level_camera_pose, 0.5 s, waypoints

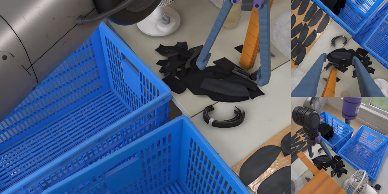R 218 747 657, 1 100 0, -91 1 41, 155. Camera 1597, -5 80 60, 100 6 0
R554687414501600500409501541155

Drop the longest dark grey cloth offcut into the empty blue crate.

R551700415503600499411503545085
